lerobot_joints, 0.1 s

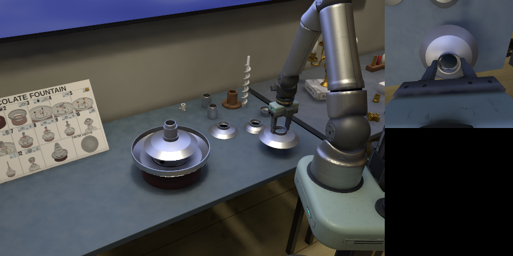R joints 79 29 3 131 -4 21 -7, 123 -367 103, -1 0 -100, -92 -40 0, 57. Torso joints 504. Base. Camera 476 828 874, 0 -84 -54, -100 -1 1
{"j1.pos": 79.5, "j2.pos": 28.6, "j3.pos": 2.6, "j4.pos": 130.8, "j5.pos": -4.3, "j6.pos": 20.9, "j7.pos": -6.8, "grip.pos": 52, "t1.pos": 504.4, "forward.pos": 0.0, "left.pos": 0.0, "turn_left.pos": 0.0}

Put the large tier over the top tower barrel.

{"j1.pos": 72.5, "j2.pos": 24.6, "j3.pos": 2.7, "j4.pos": 130.9, "j5.pos": -3.0, "j6.pos": 24.9, "j7.pos": -1.1, "grip.pos": 40, "t1.pos": 504.5, "forward.pos": -0.1, "left.pos": 0.0, "turn_left.pos": 0.0}
